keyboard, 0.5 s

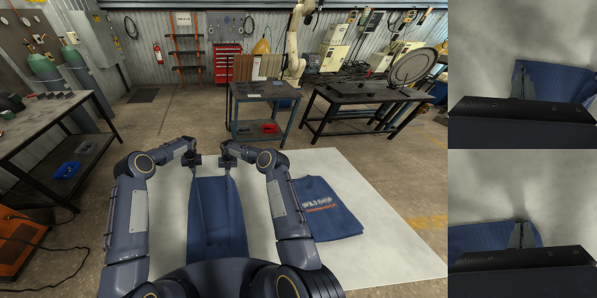R 23 760 596, 0 100 1, 100 0 5, 4. L -181 713 569, 0 100 0, 99 0 13, 3. Base. Camera 1607, 0 68 73, 100 0 0

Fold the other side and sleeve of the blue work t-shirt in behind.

R> d1 f2 s1 L> d5 f3 w2 e1 z3
